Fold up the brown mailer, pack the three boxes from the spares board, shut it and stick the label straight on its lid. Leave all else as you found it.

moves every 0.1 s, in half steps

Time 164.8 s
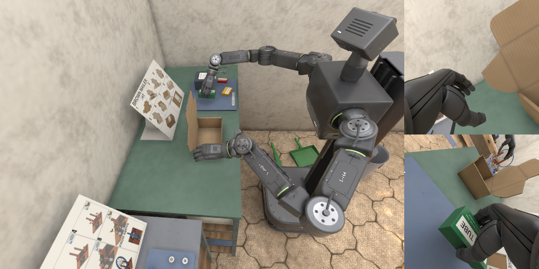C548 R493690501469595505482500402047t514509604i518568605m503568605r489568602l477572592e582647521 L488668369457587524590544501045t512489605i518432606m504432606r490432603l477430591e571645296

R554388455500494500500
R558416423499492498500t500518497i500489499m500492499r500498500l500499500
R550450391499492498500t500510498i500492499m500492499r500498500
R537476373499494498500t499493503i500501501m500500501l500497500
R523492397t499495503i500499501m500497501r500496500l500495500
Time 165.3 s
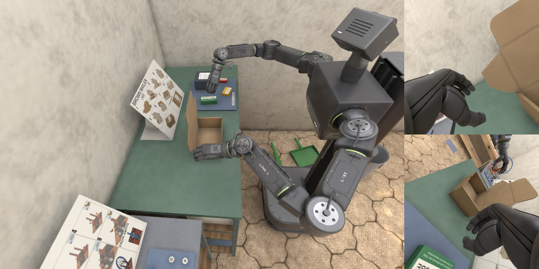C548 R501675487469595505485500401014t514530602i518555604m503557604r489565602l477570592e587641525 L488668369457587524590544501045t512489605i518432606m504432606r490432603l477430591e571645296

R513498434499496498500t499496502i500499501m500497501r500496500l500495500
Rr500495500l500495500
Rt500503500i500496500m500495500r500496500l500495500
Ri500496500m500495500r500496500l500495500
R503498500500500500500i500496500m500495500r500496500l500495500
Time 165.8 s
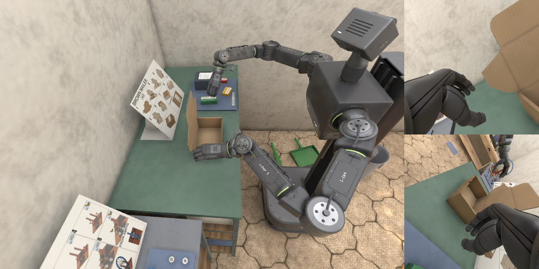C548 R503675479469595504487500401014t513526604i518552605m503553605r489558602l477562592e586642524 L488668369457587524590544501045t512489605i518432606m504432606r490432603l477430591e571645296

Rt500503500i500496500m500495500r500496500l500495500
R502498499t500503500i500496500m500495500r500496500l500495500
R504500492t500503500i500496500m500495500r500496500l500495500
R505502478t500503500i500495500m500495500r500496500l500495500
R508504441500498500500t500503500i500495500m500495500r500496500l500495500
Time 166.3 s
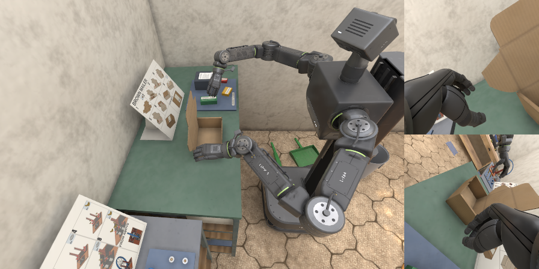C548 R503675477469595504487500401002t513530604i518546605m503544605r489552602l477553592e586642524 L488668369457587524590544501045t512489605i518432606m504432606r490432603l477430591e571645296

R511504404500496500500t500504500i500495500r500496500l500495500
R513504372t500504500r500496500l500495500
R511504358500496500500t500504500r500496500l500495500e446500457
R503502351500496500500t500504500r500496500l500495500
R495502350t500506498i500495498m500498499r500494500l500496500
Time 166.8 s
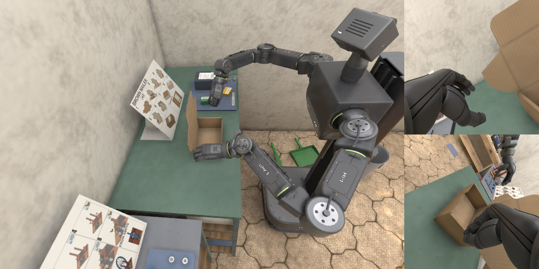C548 R503676453470595504489500401000t513534605i518543606m503542605r489546602l476546592e578642519 L488668369457587524590544501045t512489605i518432606m504432606r490432603l477430591e571645296

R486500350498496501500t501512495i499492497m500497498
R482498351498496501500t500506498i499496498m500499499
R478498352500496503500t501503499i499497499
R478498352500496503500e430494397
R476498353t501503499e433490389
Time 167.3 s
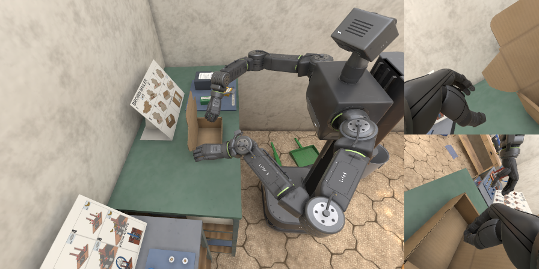C548 R499676425470595503492501400000t512535604i517543606m503541605r489542602l476544592e564642503 L488668368457587524590544501045t512489605i518432606m504432606r490432603l477430591e571645296

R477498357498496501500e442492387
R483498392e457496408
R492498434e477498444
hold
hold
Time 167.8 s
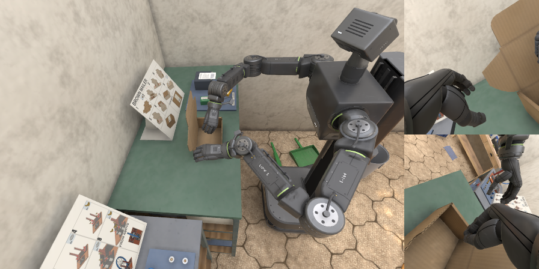C548 R496676409469595502493500400000t512535604i517543606m503541605r489542602l476544592e556641488 L488668368457587524590544501045t512489605i518432606m504432606r490432603l477430591e571645296

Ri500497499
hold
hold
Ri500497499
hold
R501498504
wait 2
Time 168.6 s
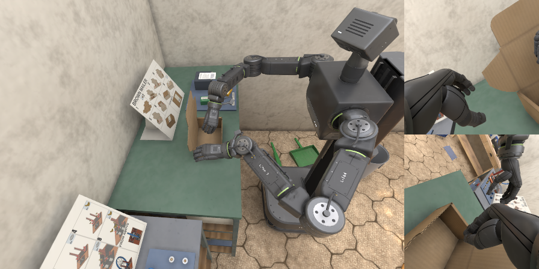C548 R496676409469595502493500400000t512535604i518543606m503541605r489542602l476544592e556641488 L488668368457587524590544501045t512489605i518432606m504432606r490432603l477430591e571645296

hold
R506498547t500503499r500501500
R507498593t500494501i500506501m500508502r499509502l498507502
R509496633500498500500t500476503i502525503m500526504r499527503l497520502
R511496650t500463501i502538501m499537502r499536501l499532499
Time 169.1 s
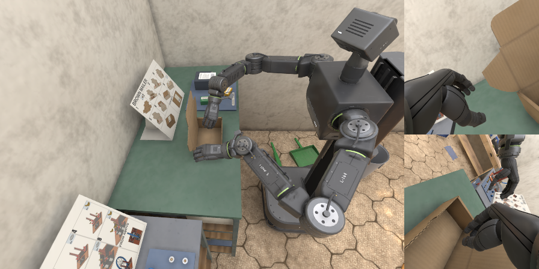C548 R496676421469595502493500400020t512523607i519556608m503556608r488557605l474556594e559642495 L488668368457587524590544501045t512489605i518432606m504432606r490432603l477430591e571645296

R510494656t500466499i499531499m501530499r500532499l502531495e557504593
R510494656500498500500i498520497r502519497e560502588
R510496656m501510498r502509498l503509496e562502581
R510496656500496500500m500506499l500506497e559500571
R512496657i500502499
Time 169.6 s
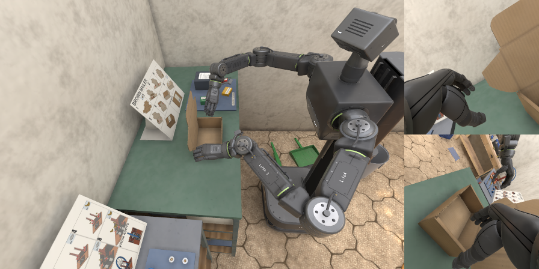C548 R498675450468595501495500400075t512495605i517583606m504583606r490584602l477580590e571643512 L488668368457587524590544501045t512489605i518432606m504432606r490432603l477430591e571645295

R512496657l499504498
R512494657502498499500
R510494656
R510496656502498499500
R506502654e533486527
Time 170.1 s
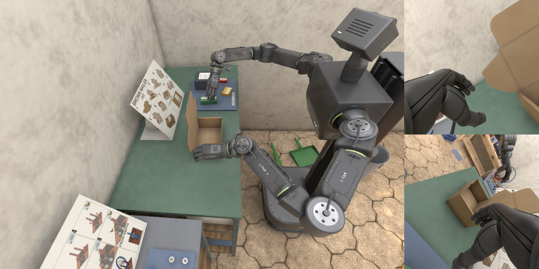C548 R500674480469595501496500400076t512495604i517584605m503583605r490584602l477581589e582643521 L488668369457587524590544501045t512489605i518432606m504432606r490432603l477430591e571645296

R494524643500496500500e513486513
R480544626500494500500e493488495
R479544588
hold
R495512519
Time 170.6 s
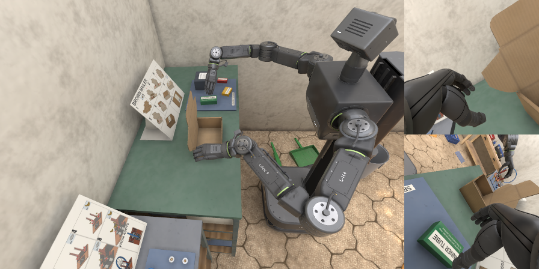C548 R498681499469595499499499400076t512495604i517584605m503583605r490584602l477581589e582641522 L488668369457587524590544501045t512489605i518432606m504432606r490432603l477430591e571645296

hold
hold
hold
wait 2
R500498497
hold
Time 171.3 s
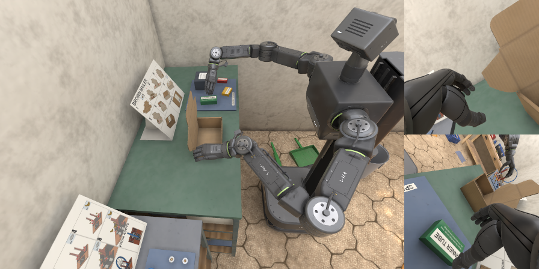C548 R498681499469595500499500400076t512495604i517584605m503583605r490584602l477581589e582641522 L488668369457587524590544501045t512489605i518432606m504432606r490432603l477430591e571645296

hold
hold
R494538499
R487574503
R484596503
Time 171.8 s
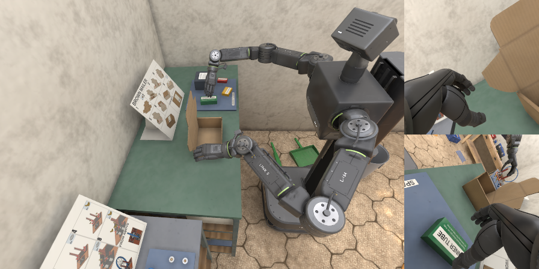C548 R497685499469595500499500400076t512495604i517584605m503583605r490584602l477581589e581643521 L488668369457587524590544501045t512489605i518432606m504432606r490432603l477430591e571645296

R486594502
R493584501
R499572498
R503550500
hold
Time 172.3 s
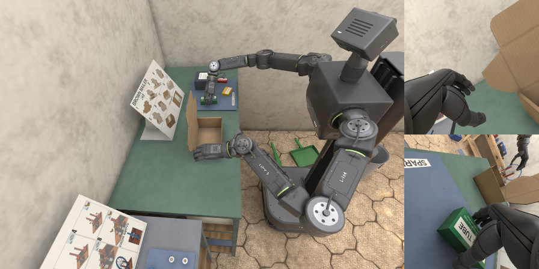C548 R495702500469595500499500400076t512495604i517584605m503583605r490584602l477581589e579650517 L488668369457587524590544501045t512489605i518432606m504432606r490432603l477430591e571645296

hold
Rt500503500i500496500m500498500r500497500l500497502
R502500499t500505500i500494500m500495500r500495500l500495502
hold
Rt500504500i500495500m500495500r500495500l500497501
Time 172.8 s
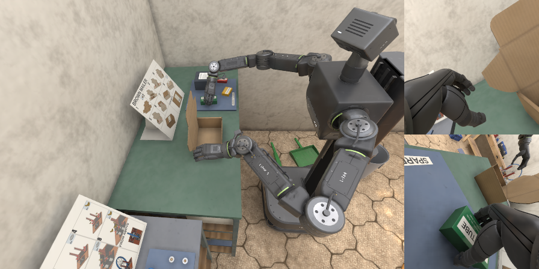C548 R495703500469595500499500400066t512500605i517578605m503579605r490579602l477577591e578651517 L488668369457587524590544501045t512489605i518432606m504432606r490432603l477430591e571645296

Rt500504500i500494500m500495500r500495500l500493501
Rt500505500i500494500m500495500r500495500
Ri500494500m500495500r499495500l500495500
Rt500504500i500494500m500495500r499495500l500496500
Rt500504500i500495500m500495500r500495500l500496500
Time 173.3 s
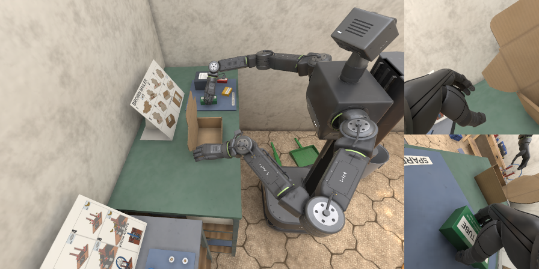C548 R495703500469595500499500400053t512505605i517570605m504572605r489572602l477568592e578651517 L488668369457587524590544501045t512489605i518432606m504432606r490432603l477430591e571645296

Rt500504500i500495500m500495500r500495500l500496500
Rt500504500i501500500m500495500r500495500l500496500
Rt500499500m500495500r500495500l500496500
Rt500506500i500497500m500499500r500497500l500501500
Rt501522497i499489499m500496499l501500500
Rt503537492i499482497m500493498r500496499l500499500
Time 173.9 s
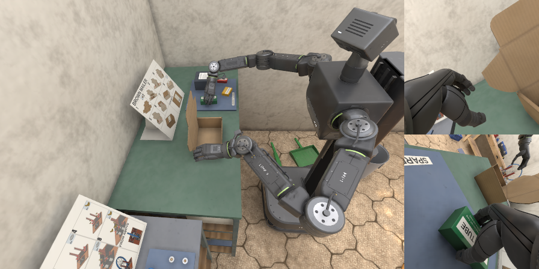C548 R494703500469595500499500400048t513507605i518567605m503568606r489567602l477565592e578651517 L488668369457587524590544501045t512489605i518432606m504432606r490432603l477430591e571645296

Rt503539489i499481496m500490497l500499500
Rt503539488i500478495m500488497r501495499l500498500
hold
hold
Rl500498500
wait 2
R503484500
R504466499
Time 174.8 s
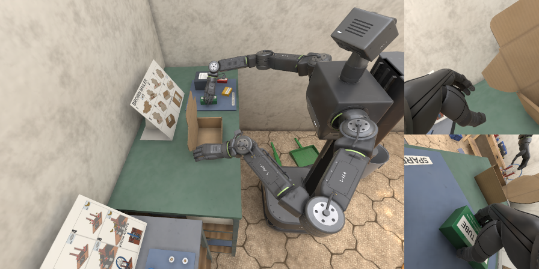C548 R495702500469595500499500400046t513509604i518567605m503568605r490568602l476564592e578651517 L488668369457587524590544501045t512489605i518432606m504432606r490432603l477430591e571645296

R504444499e502472509
R509426498t501538489l501498500
R515402496
R524386491
R534382466500502500500
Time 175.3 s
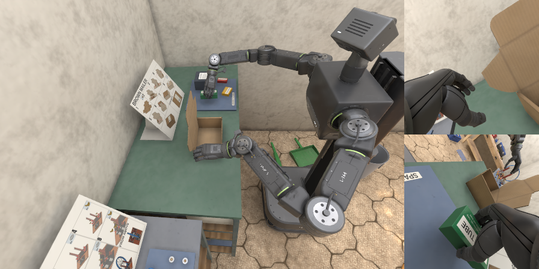C548 R496691500469595500499500400046t513509604i518567605m503568605r490568602l477563592e581645520 L488668369457587524590544501045t512489605i518432606m504432606r490432603l477430591e571645296

R542392438500504500500
R542424400500504500500e521472519
R533456371500504500500e508482506
R527484352e488492492
R521496344499502498500m501488497l500499500e473498481
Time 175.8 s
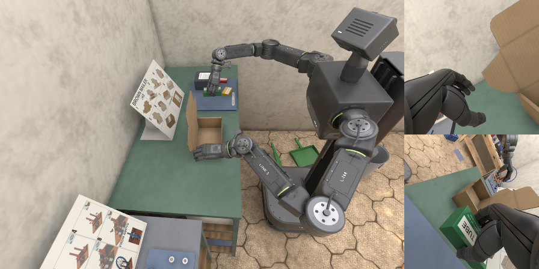C548 R502675482469595502496501400046t513509604i518567605m503568605r490568602l477562592e585639524 L488668369457587524590544501045t512489605i518432606m504432606r490432603l477430591e571645296

R517502340497502500500e464500473
R516504338
R507502337498502501500
R499502339
R489500340498502501500
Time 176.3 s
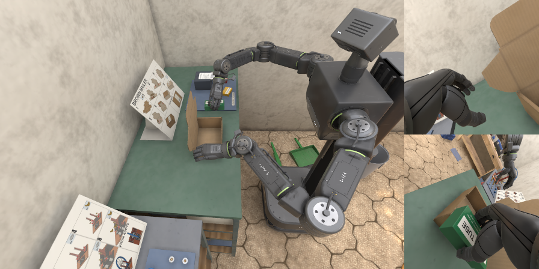C548 R503676455469595502495501400046t513509604i518567605m504568605r490568602l477561592e576639517 L488668369457587524590544501045t512489605i518432606m504432606r490432603l477430591e571645296

R482500341498502501500e420492410
R477498342
R474498342498502501500
R474496342498502501500
R477498347
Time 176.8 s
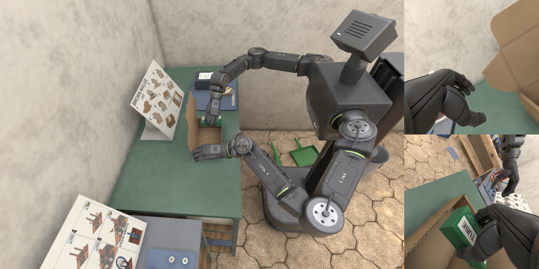C548 R498676423470595502494501400046t513509604i518567605m504568605r490568602l477561592e561638499 L488668368457587524590544501045t512489605i518432606m504432606r490432603l477430591e571646296

R483498386
R492498431
hold
hold
hold
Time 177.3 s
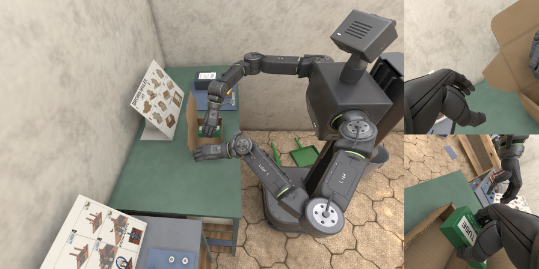C548 R496676409469595502493500400046t513509604i518567605m504568605r490568602l477561592e556638488 L488668368457587524590544501045t512489605i518432606m504432606r490432603l477430591e571646296

hold
R491538502
R483578501
R480608504
R484612503
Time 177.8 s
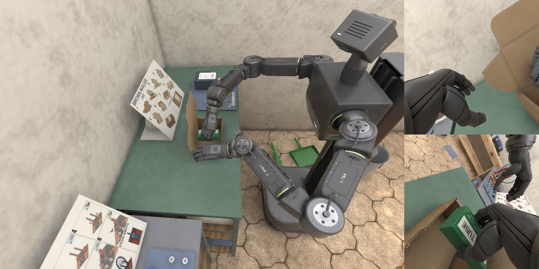C548 R493684408469595502493500400046t513509604i518567605m504568605r490568602l477561592e555643486 L488668368457587524590544501045t512489605i518432606m504432606r490432603l477430591e571646296

R490606503
R497596503e503546485
R500578503t500538488r499495500
R501560502t500530493i499483497m500491498r499496500
R501538502t500510499i500494499m500497499r500499500
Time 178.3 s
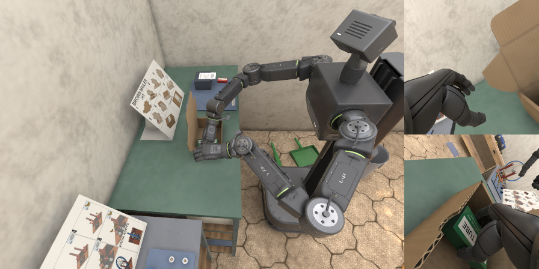C548 R492702409469595502493500400046t512509604i518567605m504568605r489568602l477561592e556652484 L488668368457587524590544501045t512489605i518432606m504432606r490432603l477430591e571646295

Rt501499500i500501500m500501500r501500500l500501500
Rt501499500r501501500l500502500
Rt500499500i500502500m500502500r500502500l500502500
Rt500499500i500502500m500503500r500503500l500503500
Rt500495499i500506500m500506500r500506500l500508500
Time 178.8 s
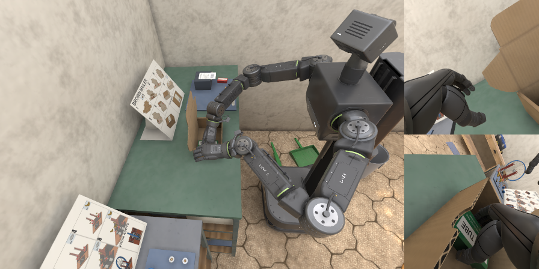C548 R491705409469595502493500400052t513506604i518570605m504570605r490570602l477563592e556653483 L488668368457587524590544501045t512489605i518432606m504432606r490432603l477430591e571646296

Rt500491499i500511500m500510500r500511500l498518498
Rt500491500i499511500m500511500r500511500l500521495
Rt500495501i499506500r500506500l500512496
Rm500505500l501503499
Rt500501500m500503500
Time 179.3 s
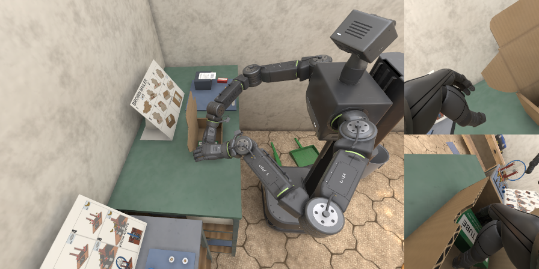C548 R491705409469595502493500400072t513497605i518581605m504582605r490581602l477581589e556653483 L488668368457587524590544501045t512489605i518432606m504432606r490432603l477430591e571646296

Rt500501500
hold
hold
Rm500500499
hold
R504498502
hold
Rm499500500
R503498503
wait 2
R505454503m501498500
R510408502
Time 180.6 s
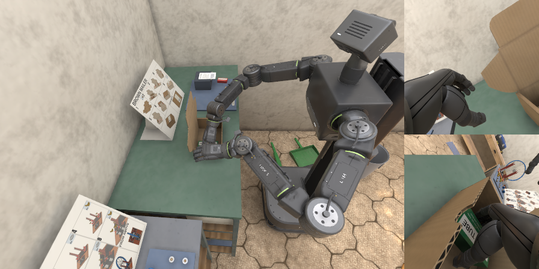C548 R492704409469595502493500400071t513498604i517581605m503582605r490581602l477582589e556653484 L488668368457587524590544501045t512489605i518432606m504432606r490432603l477430591e571646296

R516370507
R524360519499504498500e500426534
R527378542498512491500e510436546
R529404569494522484500e523450564
R528440589492532478500e531472571
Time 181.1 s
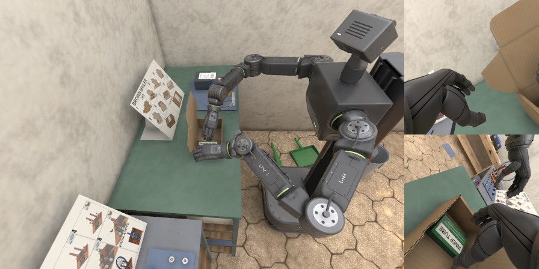C548 R495681413471596503488499401071t513498605i517581605m504580605r490581602l477582589e557641491 L488668368457587524590544501045t512489605i518432606m504432606r490432603l477430591e571646295

R525468602491538474500e535482573
R522484607491540471500
R520492608490542469500
R520494608490542469500
R520496608488544471500
